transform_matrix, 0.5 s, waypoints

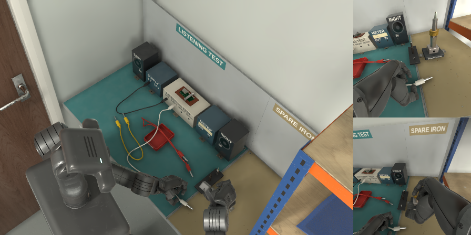R 425 -48 993, 0 64 -77, 100 0 0, 10, tips 18 29 107, 18 65 108, 6 43 74, -10 40 66, -22 39 60. L 355 35 820, 15 -40 -90, -93 -36 0, 11, tips 17 -29 107, 17 -65 108, 7 -43 74, -10 -40 66, -22 -40 59. Base. Camera -63 -465 2311, 34 46 -82, 85 -53 5
right matrix: -0.003 1.000 0.002 0.425 0.769 0.001 0.639 -0.048 0.639 0.003 -0.769 0.993; gripper: 0.010; thumb: 0.018 0.029 0.107; index: 0.018 0.065 0.108; middle: 0.006 0.043 0.074; ring: -0.010 0.040 0.066; little: -0.022 0.039 0.060
left matrix: 0.327 -0.933 0.150 0.355 -0.842 -0.360 -0.402 0.035 0.429 0.005 -0.903 0.820; gripper: 0.011; thumb: 0.017 -0.029 0.107; index: 0.017 -0.065 0.108; middle: 0.007 -0.043 0.074; ring: -0.010 -0.040 0.066; little: -0.022 -0.040 0.059
base: 0.000 0.000 0.000

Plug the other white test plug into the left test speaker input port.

right matrix: -0.003 1.000 0.001 0.426 0.769 0.001 0.639 -0.047 0.639 0.003 -0.769 0.993; thumb: 0.018 0.027 0.106; middle: 0.006 0.044 0.074; ring: -0.010 0.041 0.066; little: -0.021 0.039 0.060
left matrix: 0.329 -0.934 0.141 0.360 -0.854 -0.358 -0.378 0.020 0.403 0.004 -0.915 0.798; thumb: 0.017 -0.028 0.107; index: 0.017 -0.065 0.107; middle: 0.006 -0.044 0.074; little: -0.021 -0.039 0.059
base: 0.000 0.000 -0.001
